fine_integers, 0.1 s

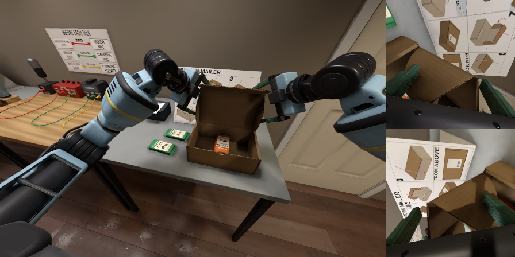R 678 -112 224, 61 42 -67, -57 -36 -74, 108. L 679 103 217, 63 -40 -67, 56 -37 74, 108. Base. Camera 226 21 445, 75 19 -63, 24 -97 0
67841,-11238,22438,-20710,11221,-4790,10776,67890,10281,21731,20801,11230,5138,10818,0,0,0

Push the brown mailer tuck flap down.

67891,-10741,22455,-20842,10830,-4591,10766,67914,9703,21689,20888,10877,4949,10801,0,10,-4
